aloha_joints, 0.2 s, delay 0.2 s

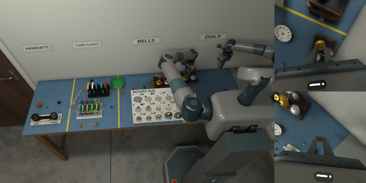R joints 89 34 -104 86 -90 76 -158, 676 -219 166, 0 0 -100, 50 -86 0, 25. L joints 83 14 -108 71 -91 69 0, 687 60 79, 0 1 -100, 86 51 0, 25. Torso joints 908. Base. Camera -423 542 1421, 58 -1 -81, -5 -100 -2
[1.448, 0.240, -1.886, 1.246, -1.585, 1.209, -0.002, 0.19, 1.556, 0.594, -1.808, 1.497, -1.569, 1.326, -2.763, 0.19, 0.908, 0.000, 0.000, 0.000]

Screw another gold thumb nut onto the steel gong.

[1.444, 0.238, -1.887, 1.244, -1.589, 1.206, 0.000, 0.00, 1.556, 0.594, -1.808, 1.497, -1.569, 1.326, -2.763, 0.00, 0.908, 0.000, 0.000, 0.000]
